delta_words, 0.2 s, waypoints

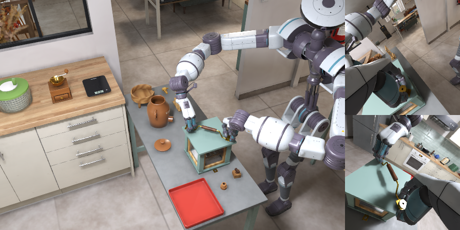R 76 1289 1376, 0 100 3, 29 2 -96, 34, tips 22 31 153, 34 85 154, 9 86 155. L 301 1287 1279, 1 100 -1, 31 -1 -95, 18, tips 22 -38 153, 33 -76 154, 8 -77 154. Base. Camera 1514, -1 66 75, 100 1 0

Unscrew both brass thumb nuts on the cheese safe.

R right 1 down 1 near 1 tipnear 1 cw 18 close 1t500500500i500501500m500500500 L up 1 near 1 ccw 18 tipleft 1 close 15t502480493i498510497m500510496 B500500500
